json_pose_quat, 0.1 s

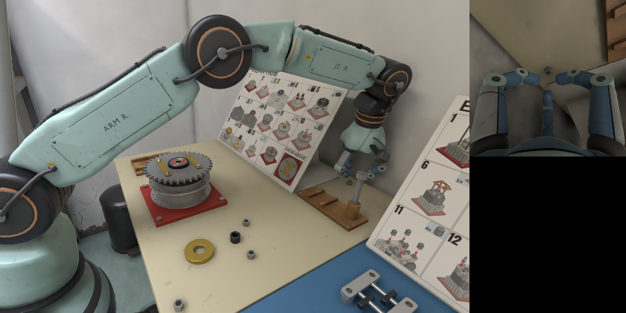R 633 -147 33, 13 14 -98, -47 88 6, 27, tips 0 -21 133, 19 11 133, -19 11 132. Base. Camera 66 -462 345, 49 76 -42, 84 -54 1
{"arm": {"position": [0.633, -0.147, 0.033], "rotation": [0.081, -0.240, 0.966, 0.053], "gripper": 0.027, "thumb": [0.000, -0.021, 0.133], "index": [0.019, 0.011, 0.133], "middle": [-0.019, 0.011, 0.132]}, "base": [0.000, 0.000, 0.000]}

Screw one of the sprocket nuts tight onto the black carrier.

{"arm": {"position": [0.634, -0.145, 0.013], "rotation": [0.044, -0.248, 0.967, 0.036], "gripper": 0.025, "thumb": [0.000, -0.020, 0.131], "index": [0.016, 0.009, 0.131], "middle": [-0.016, 0.009, 0.131]}}
